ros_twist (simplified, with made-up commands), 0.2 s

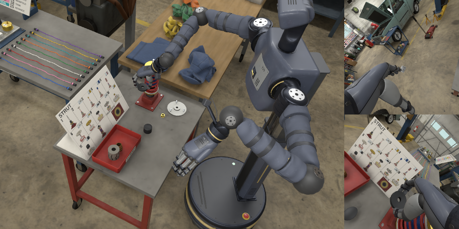R 594 -234 241, 0 0 -100, 96 -29 0, 46, tips 15 16 125, 24 78 125, 6 77 125, -10 43 56, -22 42 51. L 470 430 551, 0 0 -100, -91 -42 0, 96, tips 15 12 123, 21 -106 124, 4 -106 125, -13 -107 122, -28 -104 102. Base. Camera 694 1038 1512, -14 -64 -76, -99 8 11

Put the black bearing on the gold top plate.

right_twist: {linear: {x: -0.040, y: -0.086, z: 0.216}, angular: {x: 0.00, y: 0.00, z: 0.00}}
right_gripper: {position: 0.031}
right_thumb: {thumb_x: 0.000, thumb_y: 0.000, thumb_z: 0.000}
right_index: {index_x: 0.000, index_y: 0.000, index_z: 0.000}
right_middle: {middle_x: 0.000, middle_y: 0.000, middle_z: 0.000}
right_ring: {ring_x: 0.000, ring_y: 0.000, ring_z: 0.000}
right_little: {little_x: 0.000, little_y: 0.000, little_z: 0.000}
left_twist: {linear: {x: 0.000, y: 0.000, z: 0.000}, angular: {x: 0.00, y: 0.00, z: 0.00}}
left_gripper: {position: 0.096}
left_thumb: {thumb_x: 0.000, thumb_y: 0.000, thumb_z: 0.000}
left_index: {index_x: 0.000, index_y: 0.000, index_z: 0.000}
left_middle: {middle_x: 0.000, middle_y: 0.000, middle_z: 0.000}
left_ring: {ring_x: 0.000, ring_y: 0.000, ring_z: 0.000}
left_little: {little_x: 0.000, little_y: 0.000, little_z: 0.000}
cmd_vel: {linear: {x: 0.000, y: 0.000}, angular: {z: 0.00}}
